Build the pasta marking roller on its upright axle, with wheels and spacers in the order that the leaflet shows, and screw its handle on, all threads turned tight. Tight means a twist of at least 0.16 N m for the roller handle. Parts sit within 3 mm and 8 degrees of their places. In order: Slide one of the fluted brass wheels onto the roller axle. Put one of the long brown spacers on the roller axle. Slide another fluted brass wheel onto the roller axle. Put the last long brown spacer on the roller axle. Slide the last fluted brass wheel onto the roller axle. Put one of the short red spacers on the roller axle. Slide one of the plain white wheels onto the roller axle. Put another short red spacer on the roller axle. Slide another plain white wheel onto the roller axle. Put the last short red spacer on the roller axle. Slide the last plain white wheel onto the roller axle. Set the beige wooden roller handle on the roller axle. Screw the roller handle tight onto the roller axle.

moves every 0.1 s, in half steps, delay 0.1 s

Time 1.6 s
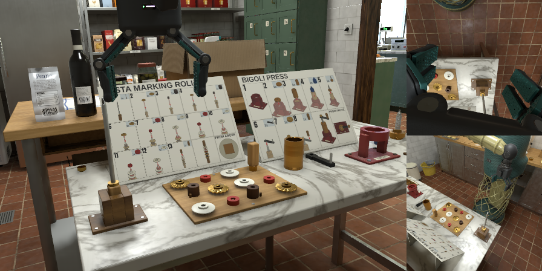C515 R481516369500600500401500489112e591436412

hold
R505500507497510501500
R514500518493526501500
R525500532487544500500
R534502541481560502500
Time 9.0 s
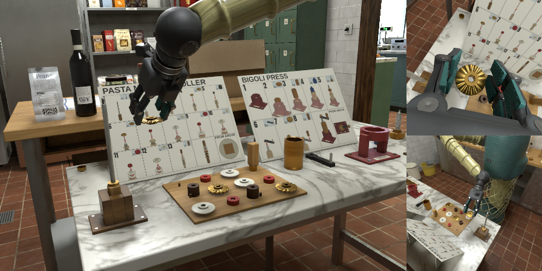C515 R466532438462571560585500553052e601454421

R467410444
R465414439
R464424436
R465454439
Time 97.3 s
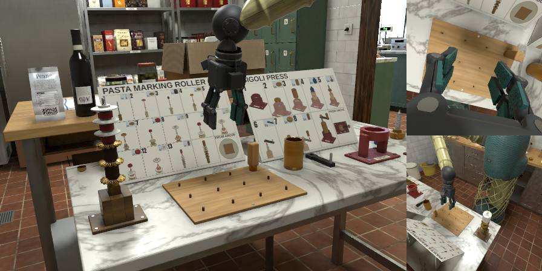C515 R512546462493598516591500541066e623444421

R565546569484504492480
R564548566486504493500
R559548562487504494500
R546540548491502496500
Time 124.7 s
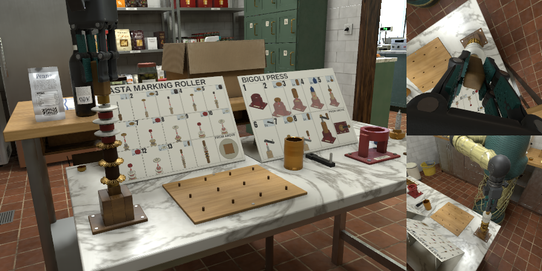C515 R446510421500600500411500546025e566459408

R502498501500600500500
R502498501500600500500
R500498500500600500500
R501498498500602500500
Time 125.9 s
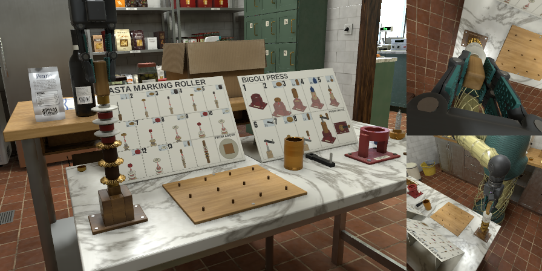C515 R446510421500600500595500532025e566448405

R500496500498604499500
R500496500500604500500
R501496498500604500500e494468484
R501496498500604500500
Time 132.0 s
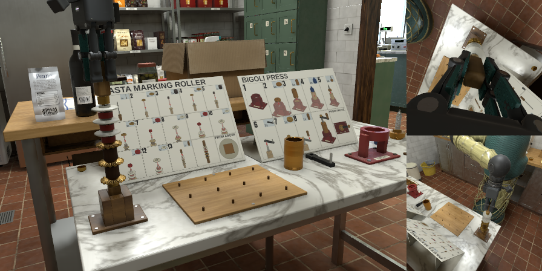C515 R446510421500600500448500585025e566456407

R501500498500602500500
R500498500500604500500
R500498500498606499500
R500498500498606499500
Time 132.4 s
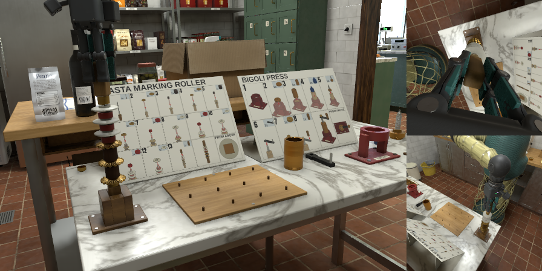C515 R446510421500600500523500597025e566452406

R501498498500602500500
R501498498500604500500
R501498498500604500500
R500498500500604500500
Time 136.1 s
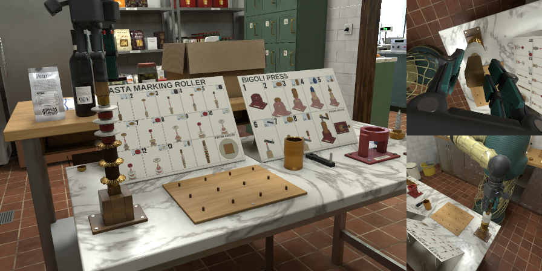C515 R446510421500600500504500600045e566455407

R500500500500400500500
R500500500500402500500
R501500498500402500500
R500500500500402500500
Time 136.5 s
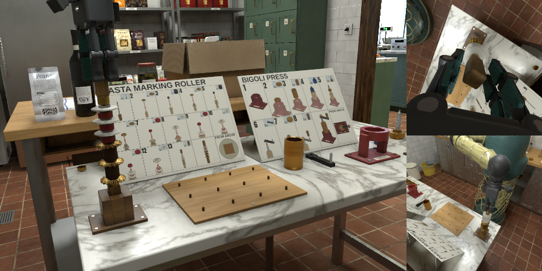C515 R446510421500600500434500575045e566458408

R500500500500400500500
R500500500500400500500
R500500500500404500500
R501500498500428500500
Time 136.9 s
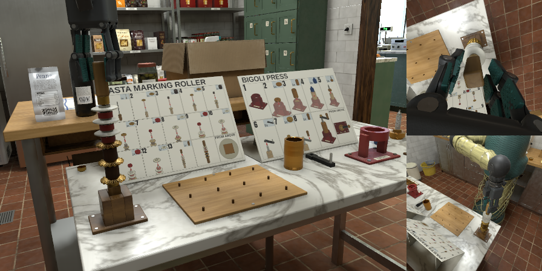C515 R446510421500600500400500509045e566461408

R501500498500456500500
R500500500500478500500
hold
hold
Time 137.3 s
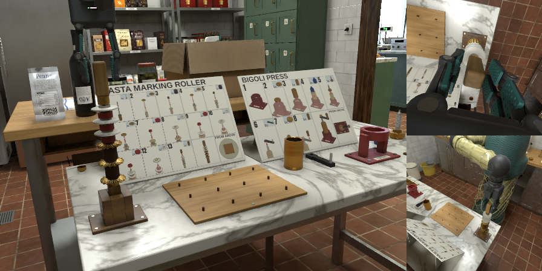C515 R446510421500600500404500471045e566462409

R500498500500502500472
hold
hold
hold
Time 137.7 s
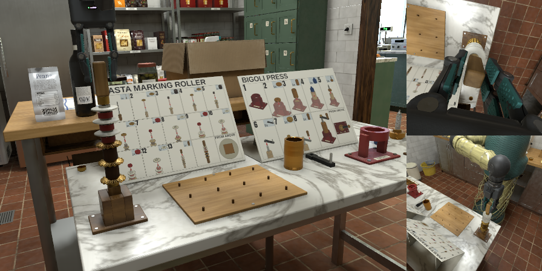C515 R446510421500600500404500471025e566462409

R501500498500504500500
R501500498500538500500e504482497
R500500500500578500500
R500500500500596500500
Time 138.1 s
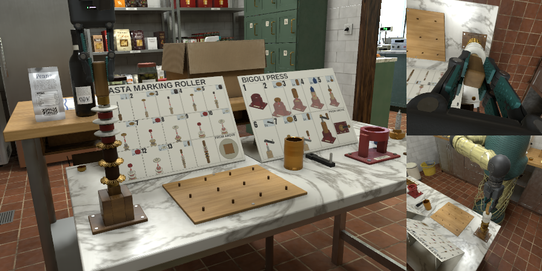C515 R446510421500600500401500483025e566460408

R500500500500598500500
R500500500500598500500
R500500500500600500500
R500500500500600500500
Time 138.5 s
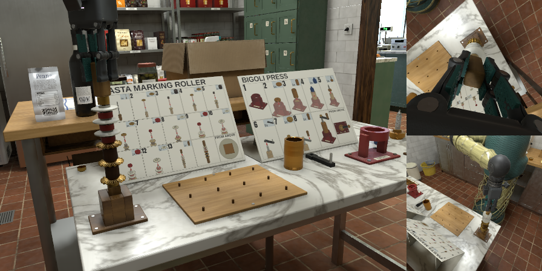C515 R446510421500600500416500554025e566457408

R500500500500600500500
R501500498500600500500
R501500498500600500500
R500500500498602499500
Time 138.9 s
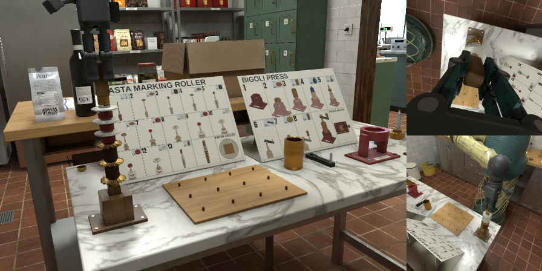C515 R446510421499600500476500597025e566454407

R500498500498604499500
R500498500498606499500
R501498498500604500500
R501498498500604500500
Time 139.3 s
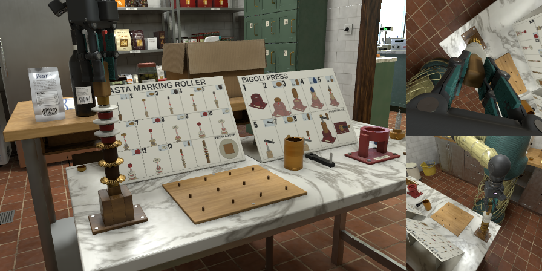C515 R446510421500600500552500585025e566450405

R501498498498604499500
R500498500498604499500
R500498500500604500500
R501498498500604500500
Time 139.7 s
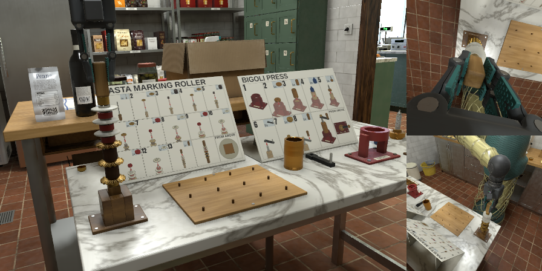C515 R446510421500600500598500522025e565445403

R501498498500604500500
R500498500500604500500
R500496500500594500500
R500496500500574500500
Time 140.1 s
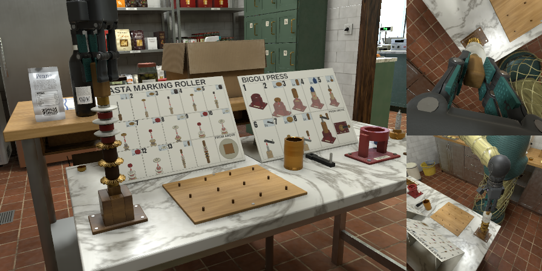C515 R446510421500600500584500446025e564440401

R501496498500560500500
R501496498500554500500e499496497
R500496500500548500500
R500496500498540499500e503514508
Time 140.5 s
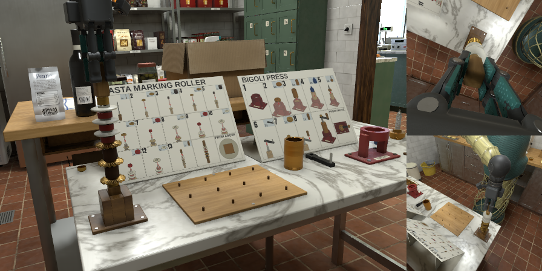C515 R446510421500600501548500412025e564437399

R500496500500528500500
R500496500499514502500e503510508
hold
hold
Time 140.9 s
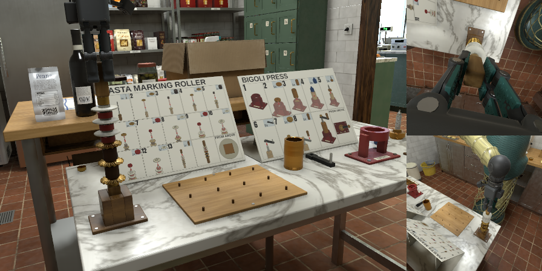C515 R446510421500600500531500405026e564439400

hold
R499496497500506500526
hold
hold
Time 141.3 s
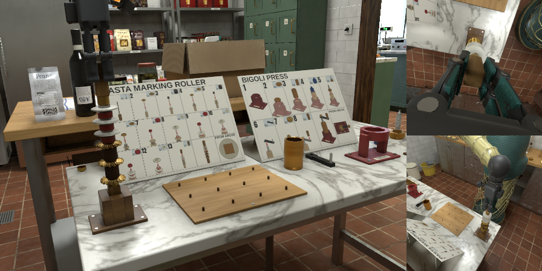C515 R446510421500600500531500405033e564439400

R502502501
R502488501
R500464500
R501444498
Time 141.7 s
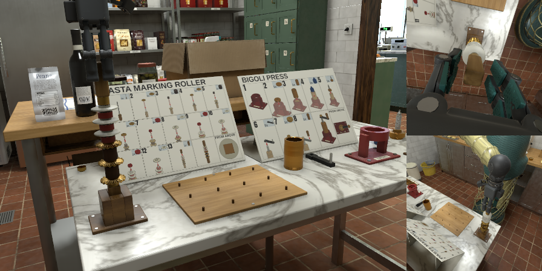C515 R446509421500600500529500404052e564439400

R501436498
R510444494
R526460482
R546474469
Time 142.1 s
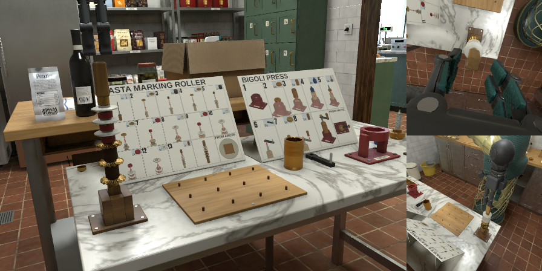C515 R447496420500600500529500404052e565433398

R565482456
R568488455
R555494464
R535498477
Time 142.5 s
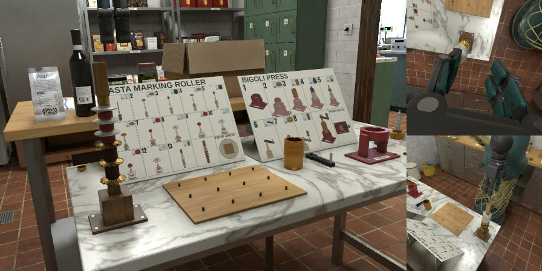C515 R459492412500600501529501404052e579424401

hold
R503500499
hold
hold
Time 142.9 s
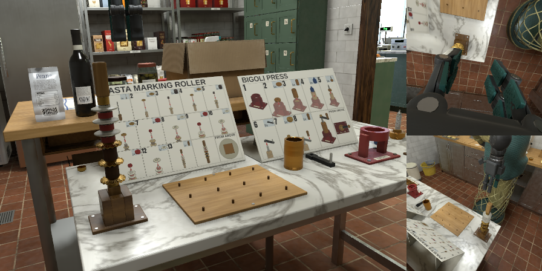C515 R464492409500600501529501404052e584422402

hold
hold
R498504499
hold
hold
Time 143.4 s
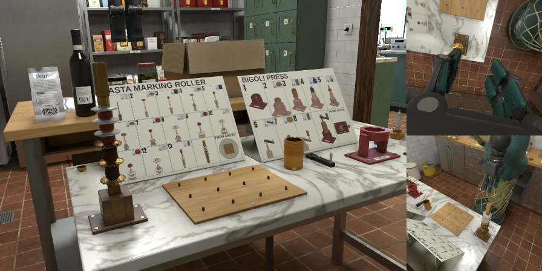C515 R464492409500600500529500404052e583422402

hold
hold
hold
hold
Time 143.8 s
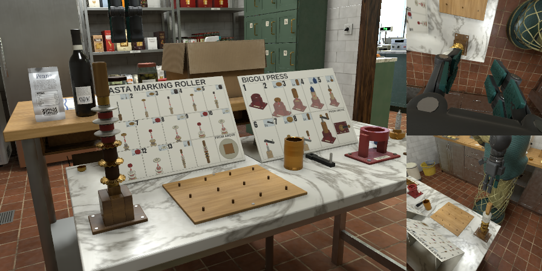C515 R464492409500600500529500404052e583422402

hold
hold
hold
hold
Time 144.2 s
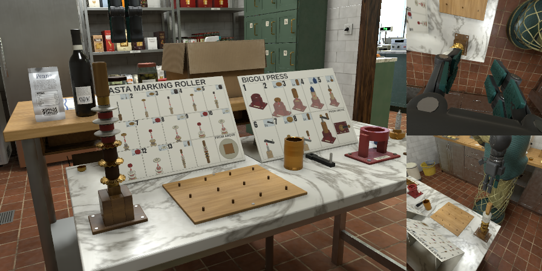C515 R464492409500600500529500404052e583422402

done
